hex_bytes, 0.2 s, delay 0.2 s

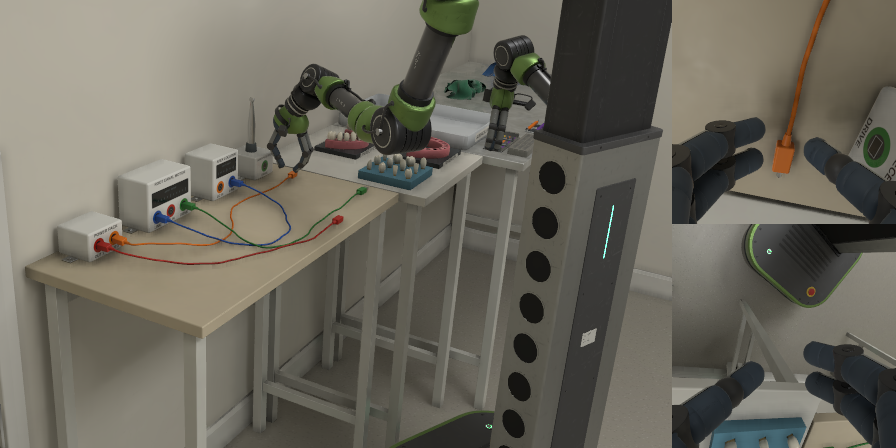R 429 645 2114, -14 94 -30, -10 -31 -94, 27, tips 0 -22 146, 12 22 147, -12 21 147. L -79 722 2106, 0 100 6, -95 -2 31, 26, tips 0 22 146, 12 -21 147, -12 -21 147. Base. Camera 769, 2 39 92, 100 -5 0

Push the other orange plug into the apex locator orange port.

800800800800800800CA28008008008008008008008008007AC810809824806919C9F800800800800800800800800800800800800
